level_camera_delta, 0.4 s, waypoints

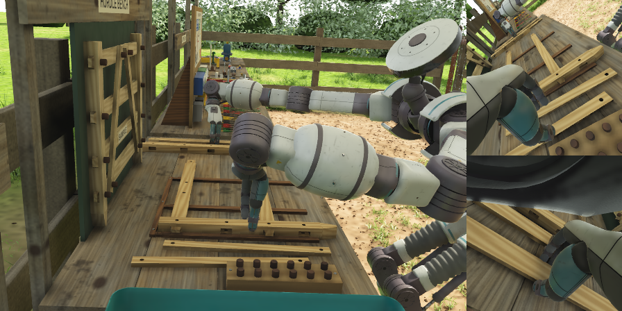R -58 568 2124, 0 100 0, 2 0 -100, 38, tips 22 27 153, 30 85 155, 6 86 155. L 68 452 996, 0 100 0, 1 0 -100, 42, tips 21 -27 153, 30 -90 154, 6 -89 154. Base. Camera 588, 1 29 96, 100 -5 0

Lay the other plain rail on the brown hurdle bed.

R501455484501500499485t501520496i500487497m500492498 L499501500500500500501t500500500i500500500m500499500 B500499500
